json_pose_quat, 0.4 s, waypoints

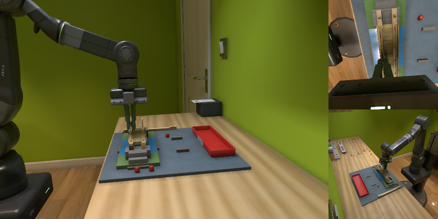R 494 -21 945, 0 0 -100, 100 0 0, 5. Base. Camera 529 -765 1148, 10 97 -21, 99 -11 -4
{"arm": {"position": [0.494, -0.021, 0.945], "rotation": [0.000, -0.708, -0.706, 0.000], "gripper": 0.005}, "base": [0.000, 0.000, 0.000]}

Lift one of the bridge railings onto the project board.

{"arm": {"position": [0.494, -0.021, 0.966], "gripper": 0.000}}
